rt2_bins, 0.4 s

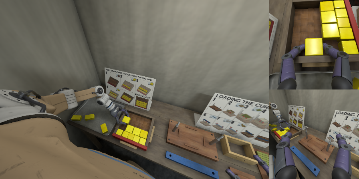R 359 -274 259, 63 77 -14, 77 -63 -1, 126, tips 0 -74 146, 0 74 147. L 353 300 39, 14 -66 -73, -98 -21 0, 45, tips 0 30 146, 0 -31 146. Base. Head 33 45. Camera 82 45 730, 59 39 -71, 55 -84 0

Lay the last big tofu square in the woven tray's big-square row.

0 128 128 128 128 128 128 0 128 128 128 128 128 128 120 126 127 128 128 128 194 128 128 128 128 128 128 128 128 128 128 128
